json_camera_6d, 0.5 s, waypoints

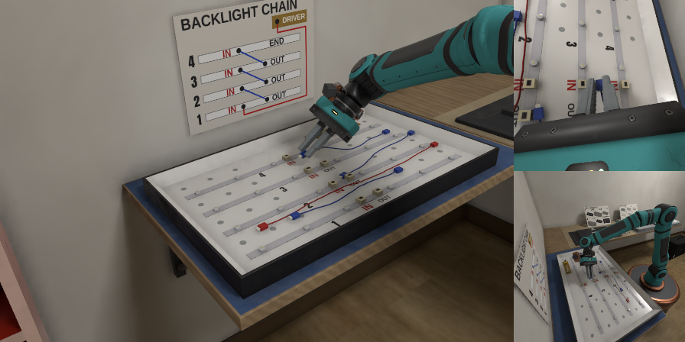R 118 -50 1081, -66 74 13, -63 -64 45, 12. Camera 554, -7 -87 -48
{"arm": {"position": [0.118, -0.050, 1.081], "rotation": [-0.418, -0.215, -0.883, -0.626, -0.636, 0.451], "gripper": 0.012}}

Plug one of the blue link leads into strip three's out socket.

{"arm": {"position": [0.128, -0.053, 1.075], "rotation": [-0.299, 0.158, -0.941, -0.674, -0.733, 0.091], "gripper": 0.000}}
